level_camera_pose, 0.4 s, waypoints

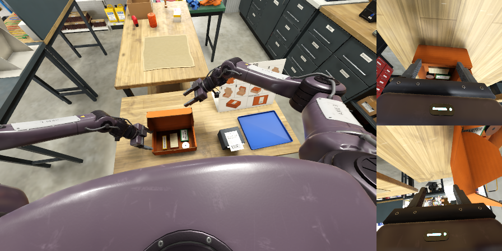R -13 552 445, -76 64 -10, 7 -6 -100, 70. L -217 680 253, 43 90 5, -12 0 99, 90. Base. Head -9 63. Camera 764, 0 89 45, 100 0 0
R497638361424564490507494400070 L446670313543590505488500599090 B500500500 E500500

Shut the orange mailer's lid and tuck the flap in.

R495637354430571491509497400070 L446674313541591505488500599090 B500501500
